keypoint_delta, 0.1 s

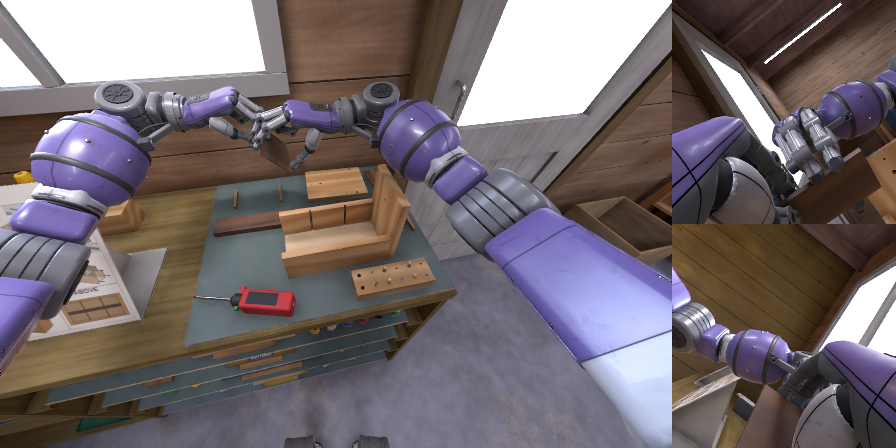R -118 246 401, -69 71 -14, -69 -71 -15, 67, tips 14 6 124, 24 88 125, 6 88 125, -10 43 56. L -152 232 445, 68 71 17, -69 70 -17, 0, tips 15 -38 124, 23 -54 125, 6 -53 126, -10 -42 57. Base. Head 0 49. Camera 501, 0 75 66, 100 0 0

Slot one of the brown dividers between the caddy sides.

R500500500490489498511511502t500506500i500497500m500498500r500500500 L500500500503497501497503499t501491497i499503499m500505498r500500499 B500500500 E499499
